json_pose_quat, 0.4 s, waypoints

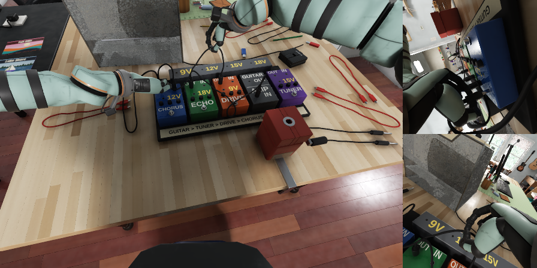R 688 -43 157, -5 34 -94, 99 16 0, 0, tips 16 31 91, 19 42 92, 5 38 53. L 623 108 92, 84 -18 -51, 19 98 -2, 3, tips 14 -27 90, 16 -47 91, 6 -38 53. Base. Head -1 44. Camera 193 -2 472, 54 -2 -84, -2 -100 1
{"right": {"position": [0.688, -0.043, 0.157], "rotation": [0.131, -0.639, -0.750, -0.113], "gripper": 0.000, "thumb": [0.016, 0.031, 0.091], "index": [0.019, 0.042, 0.092], "middle": [0.005, 0.038, 0.053]}, "left": {"position": [0.623, 0.108, 0.092], "rotation": [0.490, 0.078, 0.867, -0.058], "gripper": 0.003, "thumb": [0.014, -0.027, 0.090], "index": [0.016, -0.047, 0.091], "middle": [0.006, -0.038, 0.053]}, "base": [0.000, 0.000, 0.000], "head": [-0.024, 0.769]}

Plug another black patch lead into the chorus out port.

{"right": {"position": [0.688, -0.042, 0.157], "thumb": [0.015, 0.038, 0.087], "index": [0.017, 0.036, 0.088], "middle": [0.005, 0.037, 0.053]}, "left": {"position": [0.624, 0.109, 0.075], "rotation": [0.489, 0.078, 0.867, -0.058], "gripper": 0.000, "thumb": [0.019, -0.052, 0.075], "index": [0.021, -0.025, 0.071]}}
